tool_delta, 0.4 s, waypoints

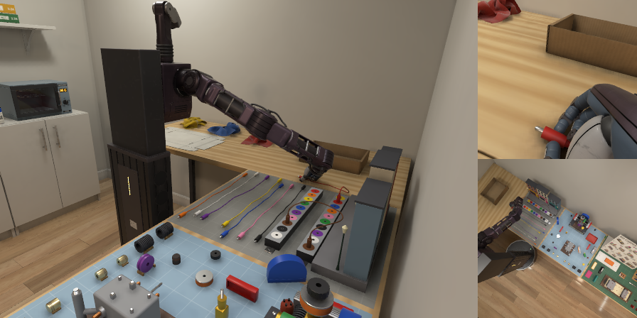R 277 492 1100, -44 85 29, 54 -1 84, 3, tips 15 28 90, 15 50 92, 5 36 62, -8 34 56, -18 33 50. Base. Camera 490, 1 35 94, 100 -3 0

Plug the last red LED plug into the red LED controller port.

R499500500500500500497t500508496i501492495m500500496r500500497l501500498 B500500500
